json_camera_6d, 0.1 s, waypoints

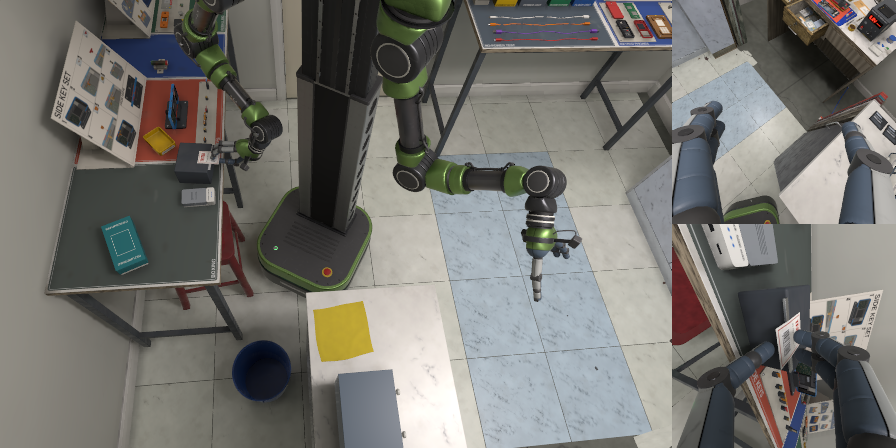R -396 -225 1502, -93 16 32, -36 -43 -83, 21, tips 0 -19 145, 12 19 147, -12 19 147. L 522 121 1088, 42 76 50, -61 64 -46, 126, tips 0 75 145, 12 -74 147, -12 -74 147. Base. Camera 1332, 6 -46 -89
{"right": {"position": [-0.396, -0.225, 1.502], "rotation": [-0.003, 0.890, -0.457, -0.358, -0.428, -0.830], "gripper": 0.021, "thumb": [0.000, -0.019, 0.145], "index": [0.012, 0.019, 0.147], "middle": [-0.012, 0.019, 0.147]}, "left": {"position": [0.522, 0.121, 1.088], "rotation": [0.670, 0.119, -0.733, -0.615, 0.642, -0.458], "gripper": 0.126, "thumb": [0.000, 0.075, 0.145], "index": [0.012, -0.074, 0.147], "middle": [-0.012, -0.074, 0.147]}, "base": [0.000, 0.000, 0.000]}

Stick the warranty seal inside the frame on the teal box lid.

{"right": {"position": [-0.396, -0.224, 1.501], "rotation": [-0.002, 0.889, -0.457, -0.360, -0.427, -0.830], "gripper": 0.021, "thumb": [0.000, -0.020, 0.145], "index": [0.012, 0.018, 0.147], "middle": [-0.012, 0.019, 0.147]}, "left": {"position": [0.521, 0.121, 1.087], "rotation": [0.673, 0.118, -0.730, -0.613, 0.641, -0.462], "gripper": 0.126, "thumb": [0.000, 0.075, 0.145], "index": [0.012, -0.074, 0.147], "middle": [-0.012, -0.074, 0.147]}, "base": [0.000, 0.000, 0.000]}
